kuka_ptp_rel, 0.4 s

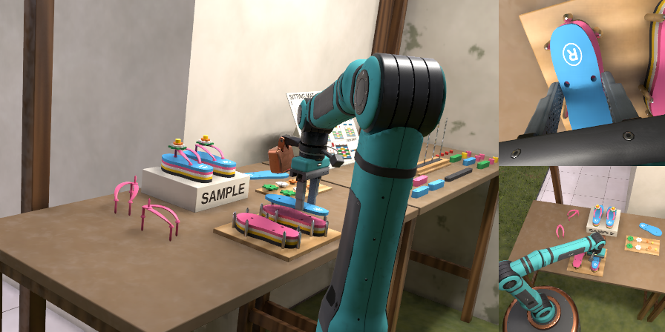R joints 28 -12 120 0 72 -46, 467 -217 80, 0 -1 -100, -32 95 0, 45. Camera -636 732 526, 80 -55 -25, -54 -83 11

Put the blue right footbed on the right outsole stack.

PTP_REL {A1 0.05, A2 0.05, A3 0.34, A4 0.00, A5 -0.39, A6 -0.04}
GRIP(41.7)
